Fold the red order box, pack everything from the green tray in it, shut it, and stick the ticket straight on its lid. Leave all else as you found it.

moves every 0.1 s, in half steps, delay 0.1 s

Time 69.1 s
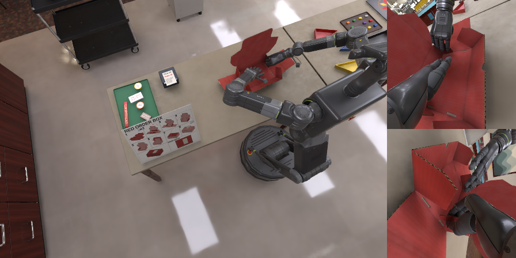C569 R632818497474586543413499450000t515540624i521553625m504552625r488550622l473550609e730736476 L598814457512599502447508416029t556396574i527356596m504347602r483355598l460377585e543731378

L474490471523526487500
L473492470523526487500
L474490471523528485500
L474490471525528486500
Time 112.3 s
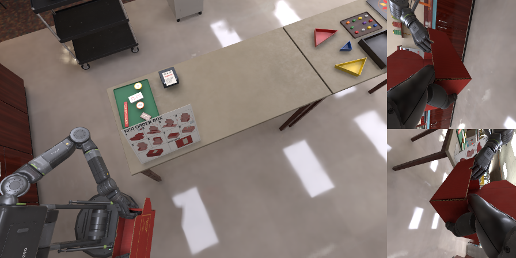C569 R408795181560580497506500600004t514537624i521556624m504556624r488558621l473557609e332752096 L410795243561579497504501600005t513465624i521445625m504444624r488443622l472443609e342751334

B472519473
B474517476
B478515479
B482513482
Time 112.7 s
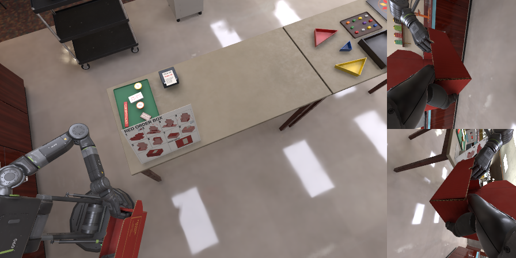C569 R393795181559580492514500599004t514537624i521556624m504556624r488558621l473557609e312752102 L401795242561579492512501599005t513465624i521445625m504444624r488443622l472443609e340751338

B486510487
B489507490
B493504493
B497502497
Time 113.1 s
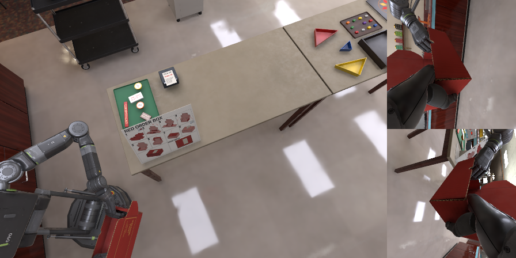C569 R386795181559580489518500598004t514537624i521556624m504556624r488558621l473557609e303752105 L396795243561579490516501599005t513465624i521445625m504444624r488443622l472443609e339751340

hold
hold
hold
hold
